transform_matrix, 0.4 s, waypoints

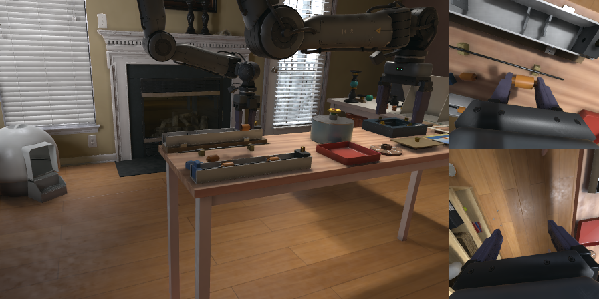R 560 -284 252, 0 0 -100, 0 100 0, 94. L 416 261 101, -3 0 -100, 99 11 -3, 48. Base. Camera -160 -845 399, 39 87 -30, 92 -40 3
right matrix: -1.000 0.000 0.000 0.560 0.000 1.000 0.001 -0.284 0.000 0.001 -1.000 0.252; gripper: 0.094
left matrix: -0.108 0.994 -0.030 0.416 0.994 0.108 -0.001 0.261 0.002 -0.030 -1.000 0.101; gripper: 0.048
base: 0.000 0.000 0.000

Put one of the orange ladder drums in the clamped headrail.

right matrix: -1.000 0.000 0.000 0.560 0.000 1.000 0.000 -0.284 0.000 0.000 -1.000 0.251
left matrix: -0.016 0.994 -0.106 0.409 1.000 0.016 0.001 0.353 0.002 -0.106 -0.994 0.098; gripper: 0.038
